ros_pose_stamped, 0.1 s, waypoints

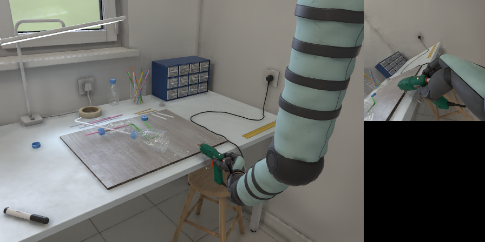R 451 -14 31, 85 45 -28, 49 -87 10, 19, tips 16 29 124, 22 65 125, 5 61 125, -12 58 121, -30 59 109. Base. Camera -413 290 578, 90 -16 -40, -16 -99 4
pose: {position: {x: 0.4511, y: -0.0143, z: 0.0306}, orientation: {x: -0.767, y: -0.232, z: -0.588, w: 0.113}}
gripper: {position: 0.0191}
thumb: {thumb_x: 0.0158, thumb_y: 0.0292, thumb_z: 0.1241}
index: {index_x: 0.0221, index_y: 0.0651, index_z: 0.1252}
middle: {middle_x: 0.0050, middle_y: 0.0614, middle_z: 0.1252}
ring: {ring_x: -0.0118, ring_y: 0.0583, ring_z: 0.1213}
little: {little_x: -0.0305, little_y: 0.0586, little_z: 0.1093}
base: {forward: 0.0000, left: 0.0000, turn_left: 0.000}

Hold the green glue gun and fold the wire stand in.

pose: {position: {x: 0.4571, y: -0.0100, z: 0.0231}, orientation: {x: -0.767, y: -0.231, z: -0.588, w: 0.114}}
gripper: {position: 0.0046}
thumb: {thumb_x: 0.0205, thumb_y: 0.0685, thumb_z: 0.1050}
index: {index_x: 0.0201, index_y: 0.0406, index_z: 0.1145}
middle: {middle_x: 0.0050, middle_y: 0.0488, middle_z: 0.1194}
ring: {ring_x: -0.0110, ring_y: 0.0532, ring_z: 0.1191}
little: {little_x: -0.0307, little_y: 0.0589, little_z: 0.1093}
base: {forward: 0.0003, left: -0.0003, turn_left: 0.000}
